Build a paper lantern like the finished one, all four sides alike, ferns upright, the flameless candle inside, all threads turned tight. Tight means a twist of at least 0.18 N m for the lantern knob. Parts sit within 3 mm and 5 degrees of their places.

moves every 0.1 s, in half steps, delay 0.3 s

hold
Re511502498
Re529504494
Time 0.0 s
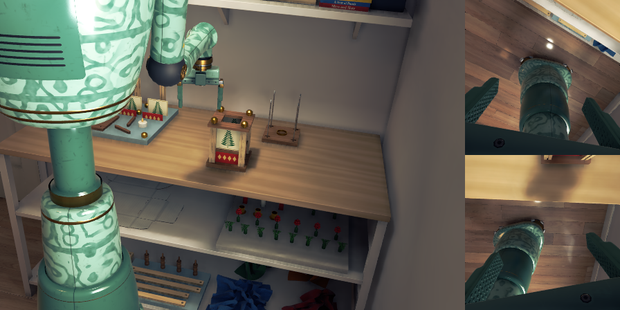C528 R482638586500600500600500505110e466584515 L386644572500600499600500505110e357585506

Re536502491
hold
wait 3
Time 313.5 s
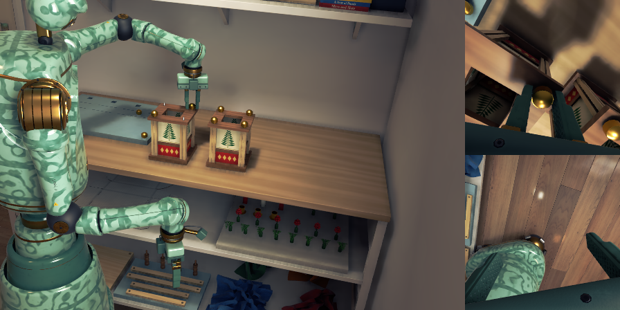C528 R470740510500600500530500405110e398689502 L471668655500600500598500518024e404600679

L498498499500578500500
L500498500500598500500
L500498500500606500500
L500498500500608500500
L500498500500608500500
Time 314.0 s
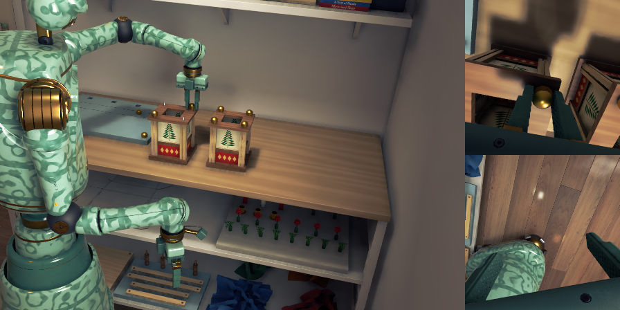C528 R470740510500600500530500405110e398689502 L471668655500600500592500461024e404604680

L500498500500608500500
L501498498500608500500
L501498498500608500500
L501498498501610498500
L501498498501608498500
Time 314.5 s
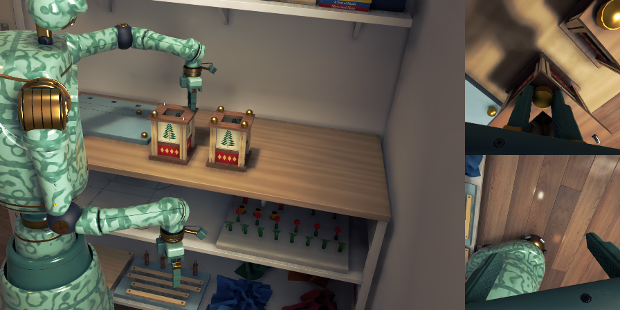C528 R470740510500600500530500405110e398689502 L471668655499600500513500401024e403610680

L501498498500608500500
L501498498501610498500
L500498497501608498500
L500498497501608498500
L500498497501608498500
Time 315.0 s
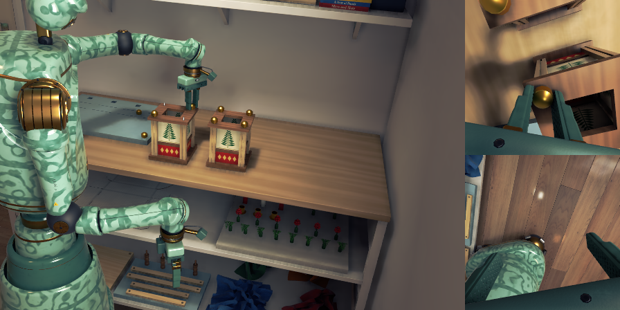C528 R470740510500600500530500405110e398689502 L471668655499600500421499439024e403616680

L500498497501610498500
L500498497500610500500
L500498497500608500500
L500498497500608500500
L498498499500608500500
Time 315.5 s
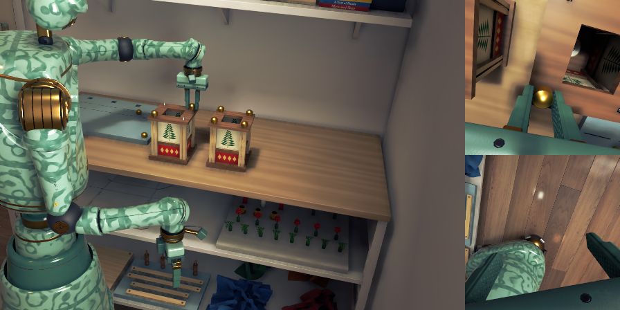C528 R470740510500600500530500405110e398689502 L471668655499600500407499537024e404622679

L498498499500610500500
L498498499500610500500
L498498499500608500500
L498498499500608500500
L497498500500608500500
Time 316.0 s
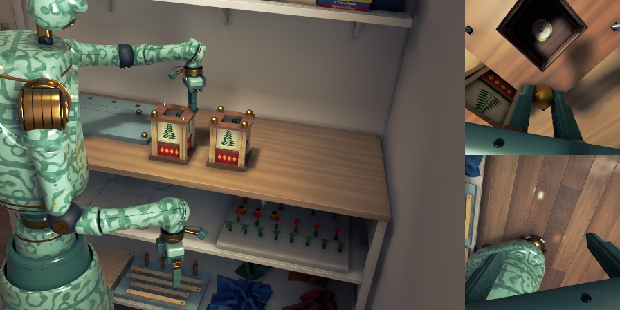C528 R470740510500600500530500405110e398689502 L471668655499600500486500599024e404628677

L497498500501604498500
L497498500501586498500
L497498500500564500500
L497498500500534500500
L497498500500510500500
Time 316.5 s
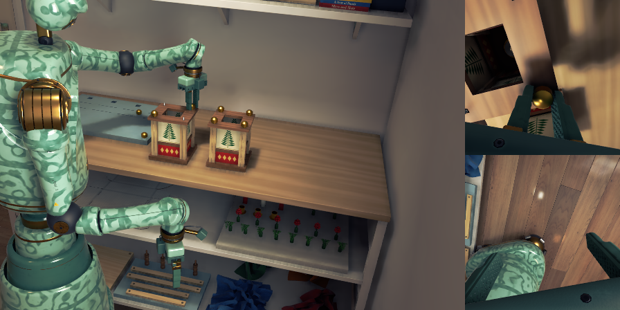C528 R470740510499600500530500405110e398689502 L471668655500600500569500572024e405633675

hold
L497498500500500500500
hold
L499498502500498500510
L499498502500496500500
L497498500500488500500
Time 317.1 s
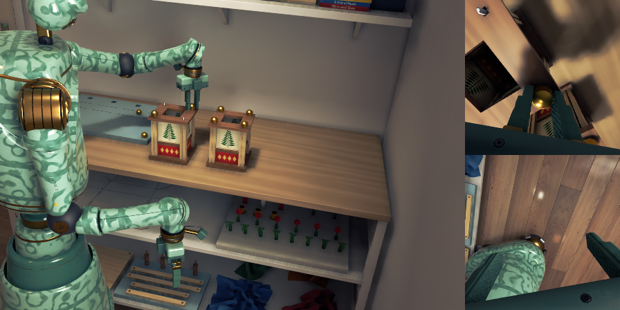C528 R470740510499600500530500405110e398689502 L471668655500600500584500555024e405635674

L498500499500456500500e498496503
L500498500500422500500
L500498500500402500500
L498500499500394500500
L498498499500392500500
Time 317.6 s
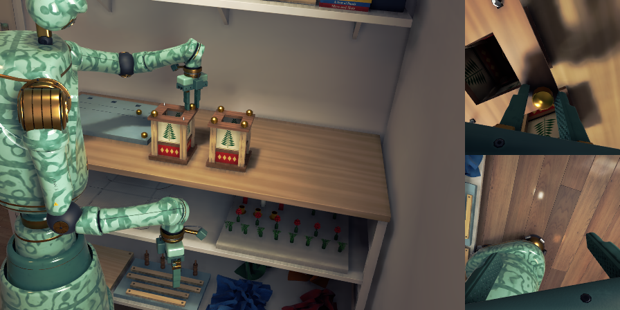C528 R470740510500600500530500405110e398689502 L471668655500600500561500579034e405633675

L500498500498392499500
L500498500498392499500
L498498499500392500500
L498498499500392500500
L498498499500392500500
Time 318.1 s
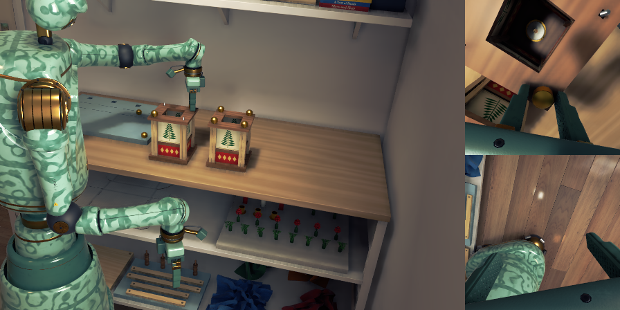C528 R470740510500600500530500405110e398689502 L471668655500600500463500593034e404626678

L498498499498392499500
L500500500498392499500
L500500500499392502500
L498498499499392502500
L498498499500392500500
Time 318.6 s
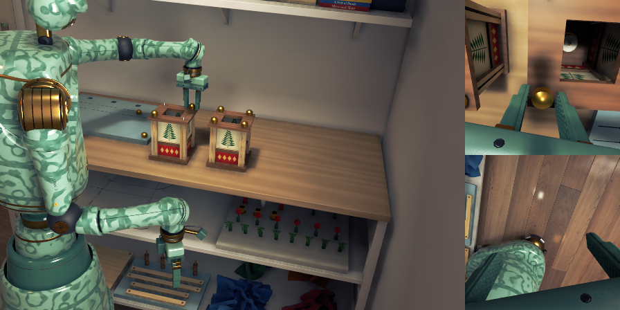C528 R470740510500600500530500405110e398689502 L471668655500600500401500515034e403619680

L500498500500392500500
L500498500500392500500
L498498499500392500500
L498498499498392499500
L498498499498392499500
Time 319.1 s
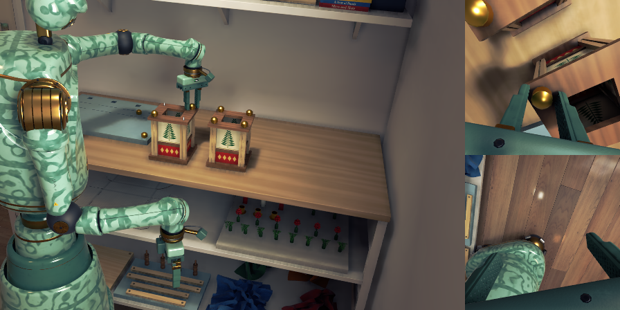C528 R470740510500600500530500405110e398689502 L471668655499600500437500422034e404613680

L500500500500392500500
L500500500500392500500
L498498499500392500500
L498498499500392500500
L500498500498392499500
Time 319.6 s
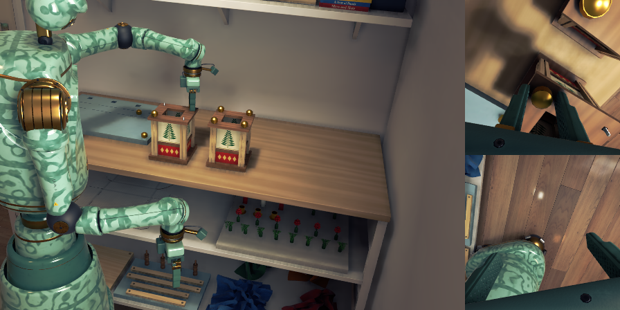C528 R470740510500600500530500405110e398689502 L471668655500600501526501403034e403609680

L500498500498392499500
L498498499500396500500
L498498499500408500500
L500498500500446500500
L500500500500482500500
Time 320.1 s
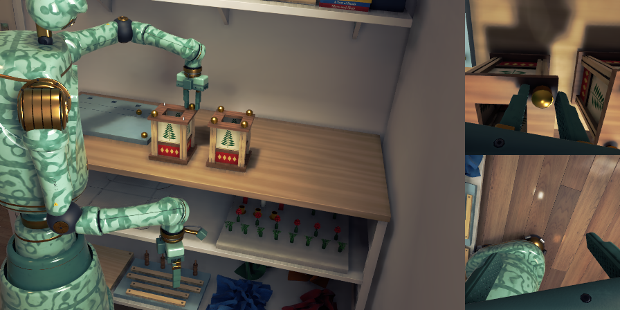C528 R470740510500600500530500405110e398689502 L471668655500600501598500482034e404601679

L498500499
hold
L498498499498502499482
hold
L500500500500510500500
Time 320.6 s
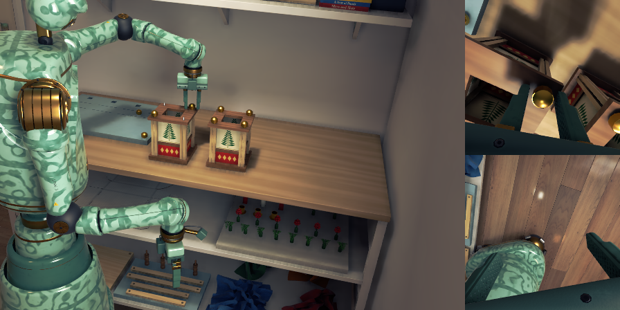C528 R470740510500600500530500405110e398689502 L471668655500600501600500507034e404600679

L499500502500544500500
L499500502500580500500
L499500502502600501500
L500500500502606501500
L500500500500608500500
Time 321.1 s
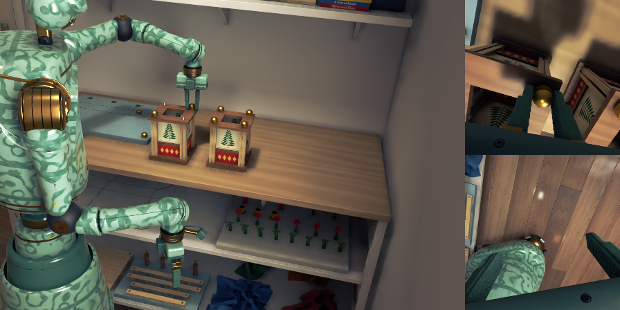C528 R470740510500600500530500405110e398689502 L471667655500600500599500483024e404601679

L500500500501610498500
L500502500501610498500
L501502498500608500500
L501502498500608500500
L501502498500608500500
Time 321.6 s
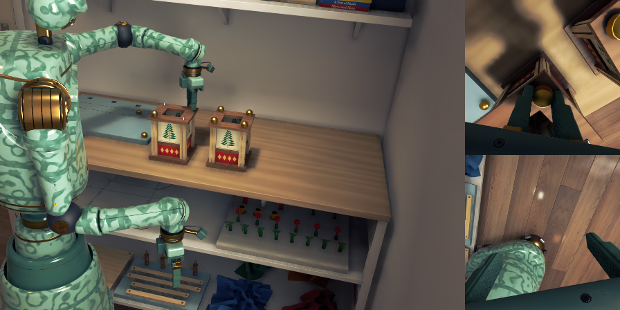C528 R470740510500600500530500405110e398689502 L471668655500600500526500404024e403609680

L501502498501608498500
L502502497501610498500
L502502497500608500500
L501502496500608500500
L501502496501606498500
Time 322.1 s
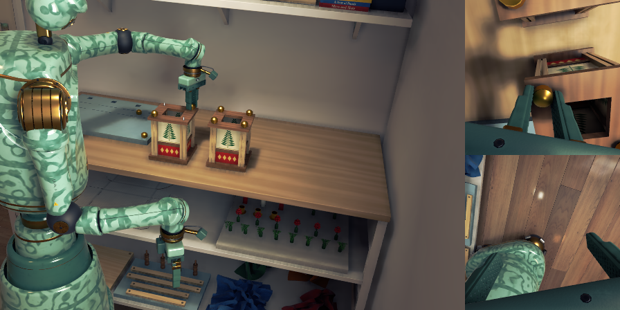C528 R470740510500600500530500405110e398689502 L471668655499600500430500428024e403615680

L501504496501594498500
L500504497500558500500
L498502499
hold
L498502499500502500500
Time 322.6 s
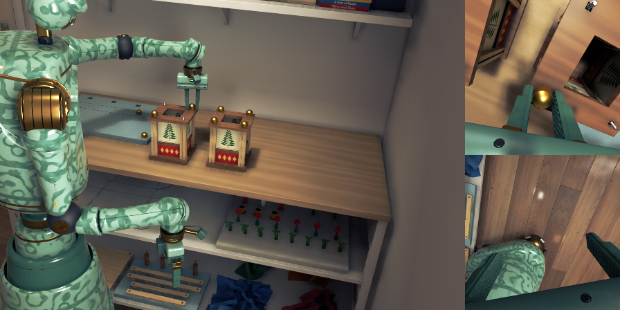C528 R470740510500600500530500405110e398689502 L471668655499600500400499504025e404619679

hold
L498502499500500500523
hold
hold
hold
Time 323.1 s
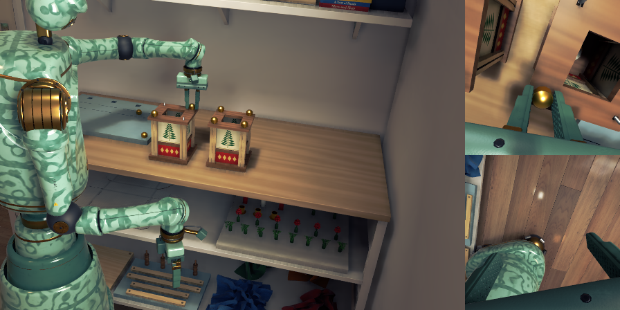C528 R470740510500600500530500405110e398689502 L471668655500600500400500506025e404619679

L501496498
L500480500
L498462499
L495450504500494500500
L487452511500486500500
L474474526500478500500
